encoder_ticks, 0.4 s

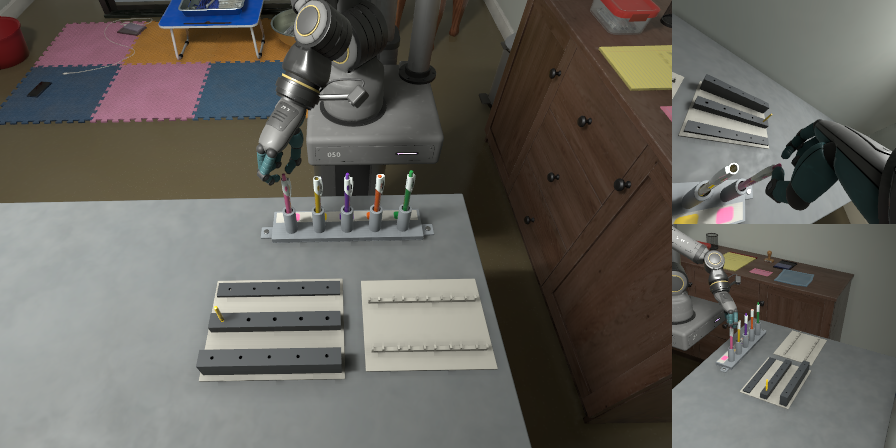R joints -47 -33 -51 141 -77 47 83, 387 -121 146, 8 -7 -99, 77 -63 10, 6, tips 15 26 91, 15 53 92, 5 37 61. Torso joints 528. Base. Camera 839 -30 602, -62 -1 -79, 0 100 -2
1511,1672,1470,3652,1176,2585,2990,6,15,26,91,15,53,92,5,37,61,528,0,0,2048

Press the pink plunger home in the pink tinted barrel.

1514,1675,1467,3656,1171,2578,2994,6,15,26,91,15,53,91,5,37,62,528,0,0,2048
